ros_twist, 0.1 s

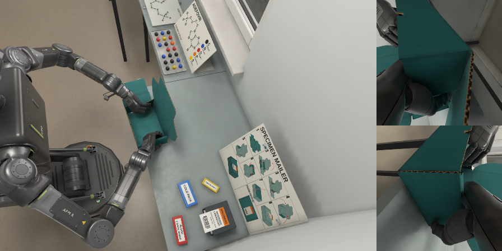R 513 -103 32, 68 5 -73, -7 100 0, 12, tips 15 37 122, 21 64 125, 4 64 125, -13 63 122, -28 64 109. L 496 114 21, 74 2 -67, -2 100 0, 0, tips 15 -39 124, 21 -53 125, 3 -51 125, -12 -49 121, -28 -49 109. Base. Camera 410 -531 1200, 21 37 -90, 95 -30 10

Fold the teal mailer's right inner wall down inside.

right_twist: {linear: {x: -0.002, y: 0.003, z: -0.025}, angular: {x: 0.00, y: 0.00, z: 0.00}}
right_gripper: {position: 0.008}
right_thumb: {thumb_x: -0.001, thumb_y: -0.033, thumb_z: 0.005}
right_index: {index_x: -0.001, index_y: 0.010, index_z: 0.008}
right_middle: {middle_x: 0.000, middle_y: 0.000, middle_z: 0.000}
right_ring: {ring_x: 0.001, ring_y: 0.017, ring_z: 0.000}
right_little: {little_x: 0.000, little_y: 0.019, little_z: 0.001}
left_twist: {linear: {x: 0.000, y: 0.000, z: 0.000}, angular: {x: 0.00, y: 0.00, z: 0.00}}
left_gripper: {position: 0.000}
left_thumb: {thumb_x: -0.016, thumb_y: 0.006, thumb_z: -0.001}
left_index: {index_x: 0.000, index_y: 0.000, index_z: 0.000}
left_middle: {middle_x: 0.000, middle_y: 0.000, middle_z: 0.000}
left_ring: {ring_x: 0.000, ring_y: 0.000, ring_z: 0.000}
left_little: {little_x: 0.000, little_y: 0.000, little_z: 0.000}
cmd_vel: {linear: {x: 0.000, y: 0.000}, angular: {z: 0.00}}
